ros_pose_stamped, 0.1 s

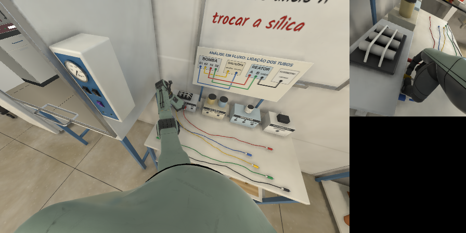R 730 225 32, 24 10 -97, -17 -98 -14, 0, tips 22 41 128, 27 67 131, 8 55 75, -14 52 67. Base. Camera 99 26 756, 58 21 -79, 34 -94 0
pose: {position: {x: 0.7296, y: 0.2248, z: 0.0324}, orientation: {x: -0.987, y: 0.092, z: -0.116, w: 0.062}}
gripper: {position: 0.0002}
thumb: {thumb_x: 0.0225, thumb_y: 0.0414, thumb_z: 0.1279}
index: {index_x: 0.0270, index_y: 0.0667, index_z: 0.1306}
middle: {middle_x: 0.0084, middle_y: 0.0547, middle_z: 0.0748}
ring: {ring_x: -0.0139, ring_y: 0.0524, ring_z: 0.0667}
base: {forward: 0.0000, left: 0.0000, turn_left: 0.000}

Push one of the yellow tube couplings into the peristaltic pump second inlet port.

pose: {position: {x: 0.7328, y: 0.2248, z: 0.0327}, orientation: {x: -0.987, y: 0.091, z: -0.118, w: 0.064}}
gripper: {position: 0.0000}
thumb: {thumb_x: 0.0259, thumb_y: 0.0614, thumb_z: 0.1169}
index: {index_x: 0.0289, index_y: 0.0482, index_z: 0.1186}
middle: {middle_x: 0.0084, middle_y: 0.0537, middle_z: 0.0758}
ring: {ring_x: -0.0139, ring_y: 0.0520, ring_z: 0.0661}
base: {forward: 0.0002, left: 0.0000, turn_left: 0.000}
